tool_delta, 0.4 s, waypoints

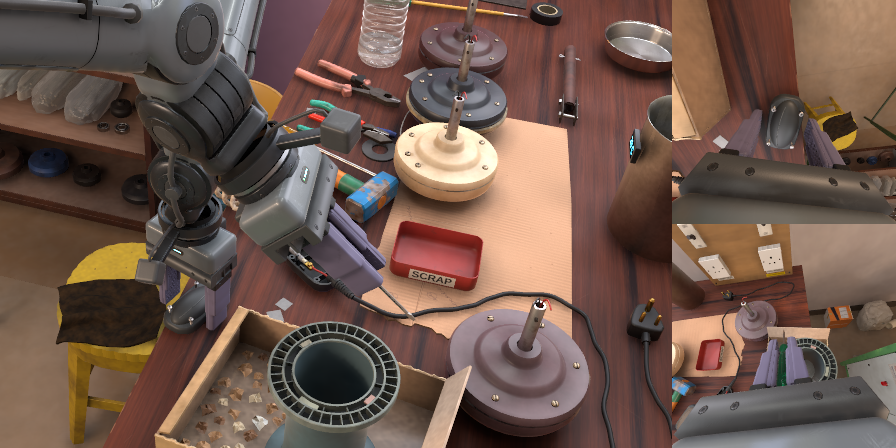R 72 514 522, 70 71 -10, -14 0 -99, 13. L -103 767 702, 0 100 0, -85 0 53, 60. Camera 782, 6 66 75, 100 -9 0

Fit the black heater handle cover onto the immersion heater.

R501501500500500500488 L500499501500500499445
